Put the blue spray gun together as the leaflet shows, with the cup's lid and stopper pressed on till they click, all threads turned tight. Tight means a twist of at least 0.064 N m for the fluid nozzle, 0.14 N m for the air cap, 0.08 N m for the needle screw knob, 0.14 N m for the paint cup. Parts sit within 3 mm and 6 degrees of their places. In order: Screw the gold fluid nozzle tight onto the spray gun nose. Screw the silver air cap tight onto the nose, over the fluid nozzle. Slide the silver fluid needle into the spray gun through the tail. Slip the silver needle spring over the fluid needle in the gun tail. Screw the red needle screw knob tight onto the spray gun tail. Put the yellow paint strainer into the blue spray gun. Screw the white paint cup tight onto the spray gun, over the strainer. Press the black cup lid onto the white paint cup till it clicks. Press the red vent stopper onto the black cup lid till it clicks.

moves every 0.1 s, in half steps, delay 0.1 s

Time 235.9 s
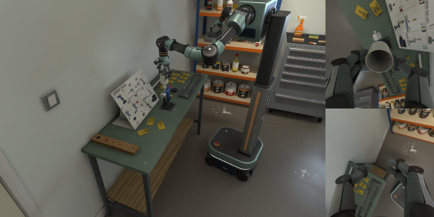C535 R625653796471586542595529505033t500474645i512525647m488524647e709639750 L500669597500600500435500576050t500534645i512467646m488467647e569619558

L502514499
L502514499
L502512499
hold
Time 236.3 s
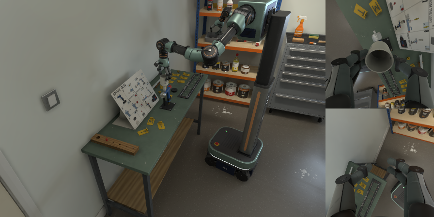C535 R625653796471586542595529505033t500474645i512525647m488524647e709639750 L500672597500600500435500576050t500534645i512467646m488467647e570620559

L504500499
L503498498500500500500
hold
L502498499500508500500
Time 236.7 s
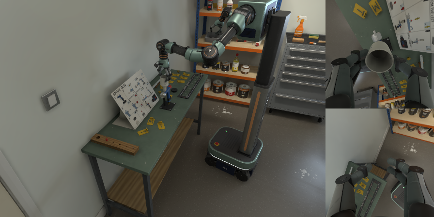C535 R625653796471586542595529505033t500474645i512525647m488524647e709639750 L500674597500600500435500576050t500534645i512467646m488467647e570621559

L502498499500546500500t500491498i500506499m500508498
L502498499500586500500t500492499i500505500
L502498499500610500500t500493499m500507499
L503498500500614500500i500504500m500506499
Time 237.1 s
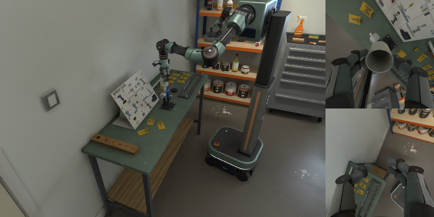C535 R625653796471586542595529505033t500474645i512525647m488524647e709639750 L500674598500600500472500596051t500535645i512467647m488467646e570621559

L503498500500612500500t500493499i500504499
L502500499500614500500
L502500499500614500500
L503498500500616500500t500494499
